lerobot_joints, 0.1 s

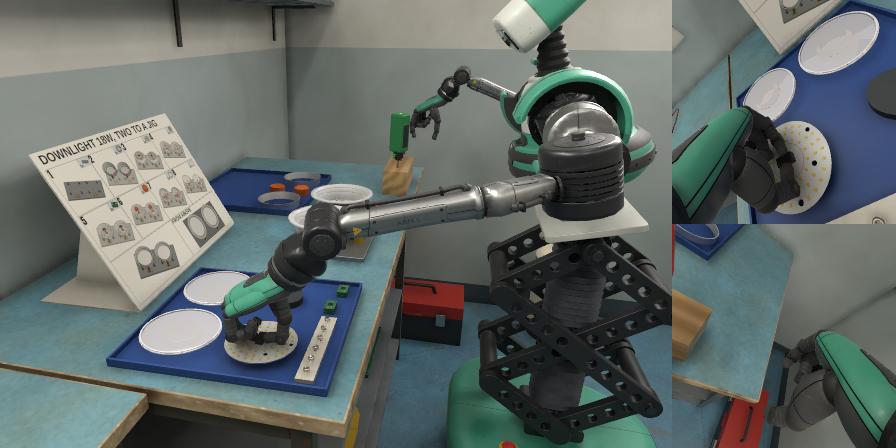R joints 141 124 -108 122 -106 75 -172, 383 -519 899, 1 -1 -100, 99 -17 1, 35, tips 15 13 125, 15 81 125, 6 43 74, -10 40 66, -22 39 59. L joints 76 88 -75 77 101 -42 -14, 527 595 795, 0 0 -100, -100 -4 0, 4, tips 18 -30 106, 20 -54 107, 6 -43 74, -10 -40 66, -22 -39 60. Torso joints 159. Base. Camera 263 1178 1229, 22 -91 -36, -97 -24 0
{"right_j1.pos": 141.3, "right_j2.pos": 124.3, "right_j3.pos": -108.2, "right_j4.pos": 121.9, "right_j5.pos": -106.4, "right_j6.pos": 75.2, "right_j7.pos": -171.9, "right_grip.pos": 36, "right_thumb_x.pos": 14.5, "right_thumb_y.pos": 12.5, "right_thumb_z.pos": 124.8, "right_index_x.pos": 14.6, "right_index_y.pos": 80.9, "right_index_z.pos": 125.3, "right_middle_x.pos": 6.1, "right_middle_y.pos": 43.5, "right_middle_z.pos": 74.5, "right_ring_x.pos": -9.7, "right_ring_y.pos": 40.1, "right_ring_z.pos": 66.4, "right_little_x.pos": -21.6, "right_little_y.pos": 39.1, "right_little_z.pos": 59.5, "left_j1.pos": 76.4, "left_j2.pos": 88.4, "left_j3.pos": -74.9, "left_j4.pos": 76.9, "left_j5.pos": 100.7, "left_j6.pos": -41.8, "left_j7.pos": -13.8, "left_grip.pos": 4, "left_thumb_x.pos": 17.9, "left_thumb_y.pos": -29.5, "left_thumb_z.pos": 106.4, "left_index_x.pos": 19.5, "left_index_y.pos": -53.5, "left_index_z.pos": 107.3, "left_middle_x.pos": 6.5, "left_middle_y.pos": -43.1, "left_middle_z.pos": 74.2, "left_ring_x.pos": -9.8, "left_ring_y.pos": -40.2, "left_ring_z.pos": 66.1, "left_little_x.pos": -21.6, "left_little_y.pos": -38.6, "left_little_z.pos": 59.9, "t1.pos": 159.1, "forward.pos": 0.0, "left.pos": 0.0, "turn_left.pos": 0.0}

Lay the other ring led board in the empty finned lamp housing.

{"right_j1.pos": 141.3, "right_j2.pos": 124.2, "right_j3.pos": -108.2, "right_j4.pos": 121.9, "right_j5.pos": -106.4, "right_j6.pos": 75.3, "right_j7.pos": -171.9, "right_grip.pos": 36, "right_thumb_x.pos": 15.3, "right_thumb_y.pos": 11.5, "right_thumb_z.pos": 124.7, "right_index_x.pos": 15.2, "right_index_y.pos": 80.2, "right_index_z.pos": 125.6, "right_middle_x.pos": 6.1, "right_middle_y.pos": 43.6, "right_middle_z.pos": 74.8, "right_ring_x.pos": -9.8, "right_ring_y.pos": 41.0, "right_ring_z.pos": 65.8, "right_little_x.pos": -21.4, "right_little_y.pos": 39.2, "right_little_z.pos": 59.4, "left_j1.pos": 76.4, "left_j2.pos": 88.2, "left_j3.pos": -75.0, "left_j4.pos": 76.8, "left_j5.pos": 100.8, "left_j6.pos": -41.7, "left_j7.pos": -13.9, "left_grip.pos": 0, "left_thumb_x.pos": 17.9, "left_thumb_y.pos": -36.6, "left_thumb_z.pos": 103.9, "left_index_x.pos": 19.6, "left_index_y.pos": -50.0, "left_index_z.pos": 104.8, "left_middle_x.pos": 6.5, "left_middle_y.pos": -43.1, "left_middle_z.pos": 71.7, "left_ring_x.pos": -9.8, "left_ring_y.pos": -40.2, "left_ring_z.pos": 63.6, "left_little_x.pos": -20.6, "left_little_y.pos": -39.6, "left_little_z.pos": 58.0, "t1.pos": 159.0, "forward.pos": 0.0, "left.pos": 0.0, "turn_left.pos": 0.0}
